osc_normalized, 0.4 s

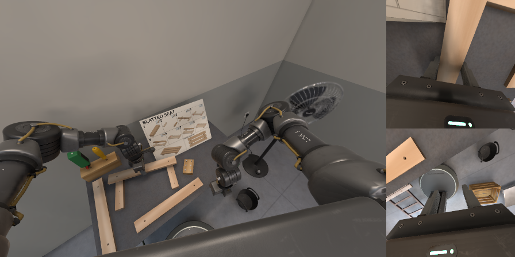R 297 -178 82, 0 0 -100, 18 -98 0, 54. L 498 212 59, 0 0 -100, -99 -15 0, 49. Base. Camera 128 -13 771, 66 -12 -75, -17 -98 0

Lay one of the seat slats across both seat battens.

[0.000, 0.000, 0.000, 0.000, 0.000, 0.000, 0.01, -0.005, 0.008, -0.091, 0.000, 0.000, 0.057, 0.28, 0.000, 0.000, 0.000]
